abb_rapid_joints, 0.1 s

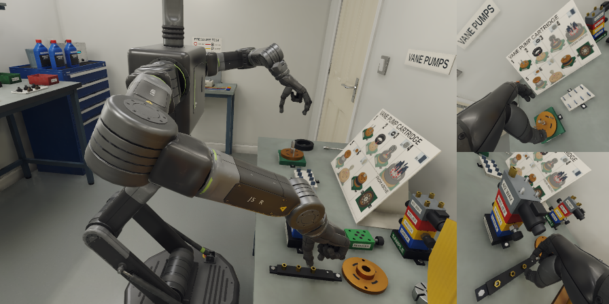R joints 98 80 -124 104 97 -27 -20, 422 -377 54, 0 -1 -100, 82 57 0, 9, tips 15 30 124, 15 64 125, 6 44 74, -10 40 66, -21 39 60. L joints 94 58 -81 132 62 -86 73, 413 189 247, 0 0 -100, -100 2 0, 72, tips 15 -3 125, 23 -90 126, 6 -91 126, -10 -40 66, -22 -39 59. Torso joints 313. Base. Camera 245 -865 530, -7 91 -41, 99 9 4
T_ROB_R: MoveAbsJ [98.0,79.8,-124.1,103.6,97.1,-27.0,-19.9], vmax, fine, tool0;
T_ROB_R: g_MoveTo 9.2;
T_ROB_R: Set_thumb [14.8,29.7,124.2];
T_ROB_R: Set_index [15.4,64.1,125.3];
T_ROB_R: Set_middle [6.3,43.6,74.2];
T_ROB_R: Set_ring [-9.8,40.3,65.8];
T_ROB_R: Set_little [-21.4,39.3,59.7];
T_ROB_L: MoveAbsJ [93.6,58.0,-81.4,131.9,62.1,-85.7,72.7], vmax, fine, tool0;
T_ROB_L: g_MoveTo 72.5;
T_ROB_L: Set_thumb [14.8,-2.9,124.6];
T_ROB_L: Set_index [23.3,-90.3,125.6];
T_ROB_L: Set_middle [5.9,-90.5,125.6];
T_ROB_L: Set_ring [-10.0,-40.1,65.9];
T_ROB_L: Set_little [-21.5,-39.3,59.1];
Set_torso [313.0];
Set_base [0.0,0.0,0.0];

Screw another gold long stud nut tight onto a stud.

T_ROB_R: MoveAbsJ [97.6,79.5,-124.7,103.8,94.4,-25.7,-16.2], vmax, fine, tool0;
T_ROB_R: g_MoveTo 9.0;
T_ROB_R: Set_thumb [14.9,29.0,124.2];
T_ROB_R: Set_index [15.3,63.8,125.2];
T_ROB_R: Set_middle [6.6,43.8,73.8];
T_ROB_R: Set_ring [-9.8,40.4,65.8];
T_ROB_R: Set_little [-21.2,39.2,59.7];
T_ROB_L: g_MoveTo 72.6;
T_ROB_L: Set_thumb [14.9,-2.3,124.5];
T_ROB_L: Set_index [23.3,-90.6,125.6];
T_ROB_L: Set_middle [5.9,-90.7,125.7];
T_ROB_L: Set_ring [-10.1,-40.0,65.7];
T_ROB_L: Set_little [-21.0,-39.4,58.9];
Set_base [-0.2,0.0,0.0];
